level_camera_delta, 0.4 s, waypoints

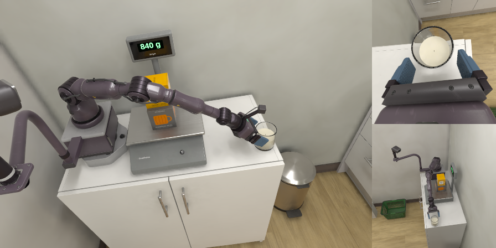R 192 679 631, 73 68 12, 17 0 -99, 94. Camera 758, -9 68 72, 99 13 0

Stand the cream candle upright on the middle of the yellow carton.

R532509504502496491500
